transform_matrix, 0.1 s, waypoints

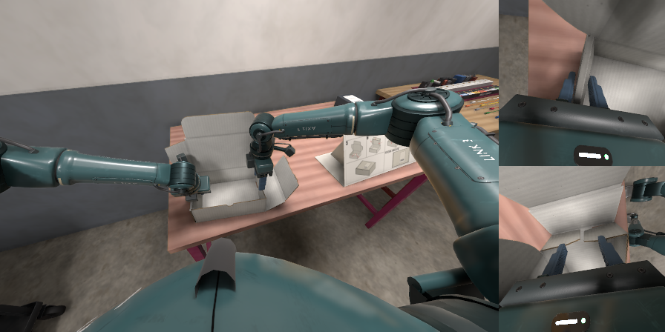R 479 -99 84, 0 0 -100, -100 -5 0, 59. L 491 127 37, 44 6 -90, 4 -100 -5, 25. Base. Head -8 45. Camera 108 -11 530, 70 -10 -71, -14 -99 0
right matrix: 0.050 -0.999 0.003 0.479 -0.999 -0.050 0.003 -0.099 -0.003 -0.003 -1.000 0.084; gripper: 0.059
left matrix: 0.897 0.041 0.440 0.491 0.015 -0.998 0.062 0.127 0.442 -0.049 -0.896 0.037; gripper: 0.025
base: 0.000 0.000 0.000
head: -0.140 0.787

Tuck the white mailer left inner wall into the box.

right matrix: 0.047 -0.999 -0.005 0.479 -0.999 -0.047 0.004 -0.101 -0.004 0.005 -1.000 0.076; gripper: 0.058
left matrix: 0.898 0.042 0.438 0.492 0.016 -0.998 0.063 0.130 0.440 -0.050 -0.897 0.037
base: 0.000 0.000 0.001
head: -0.131 0.782
